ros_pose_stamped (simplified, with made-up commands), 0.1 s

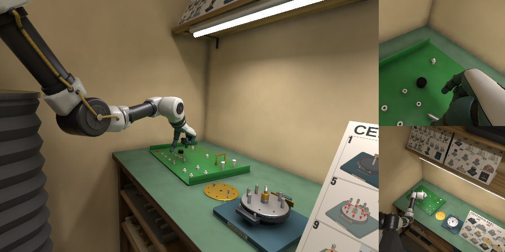R 612 -258 60, 9 24 -97, 95 -32 0, 49, tips 15 1 125, 15 88 125, 6 44 74, -10 40 66, -21 39 59. Base. Camera -167 -672 323, 89 42 -19, 44 -90 4
pose: {position: {x: 0.6120, y: -0.2576, z: 0.0601}, orientation: {x: -0.806, y: -0.578, z: -0.106, w: 0.073}}
gripper: {position: 0.0491}
thumb: {thumb_x: 0.0150, thumb_y: 0.0015, thumb_z: 0.1250}
index: {index_x: 0.0150, index_y: 0.0877, index_z: 0.1255}
middle: {middle_x: 0.0063, middle_y: 0.0435, middle_z: 0.0739}
ring: {ring_x: -0.0100, ring_y: 0.0401, ring_z: 0.0660}
little: {little_x: -0.0210, little_y: 0.0386, little_z: 0.0589}
base: {forward: 0.0000, left: 0.0000, turn_left: 0.000}

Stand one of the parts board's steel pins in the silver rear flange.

pose: {position: {x: 0.6095, y: -0.2620, z: 0.0642}, orientation: {x: -0.794, y: -0.569, z: -0.173, w: 0.121}}
gripper: {position: 0.0428}
thumb: {thumb_x: 0.0150, thumb_y: 0.0034, thumb_z: 0.1247}
index: {index_x: 0.0150, index_y: 0.0771, index_z: 0.1255}
middle: {middle_x: 0.0063, middle_y: 0.0435, middle_z: 0.0740}
ring: {ring_x: -0.0100, ring_y: 0.0402, ring_z: 0.0657}
little: {little_x: -0.0207, little_y: 0.0386, little_z: 0.0590}
base: {forward: 0.0002, left: 0.0000, turn_left: 0.000}
